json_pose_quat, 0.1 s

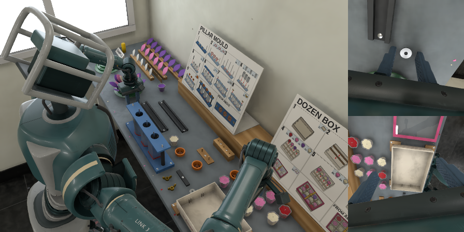R 395 -387 232, 0 0 -100, -94 -34 0, 110. L 382 440 15, 0 0 -100, -100 0 0, 38. Base. Camera -9 -725 992, 35 66 -66, 88 -48 -1
{"right": {"position": [0.395, -0.387, 0.232], "rotation": [0.000, 0.819, -0.574, 0.001], "gripper": 0.110}, "left": {"position": [0.382, 0.440, 0.015], "rotation": [0.002, 0.707, -0.708, 0.001], "gripper": 0.038}, "base": [0.000, 0.000, 0.000]}

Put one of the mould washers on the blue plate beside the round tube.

{"left": {"position": [0.381, 0.440, 0.012], "rotation": [0.001, 0.707, -0.708, 0.002]}}
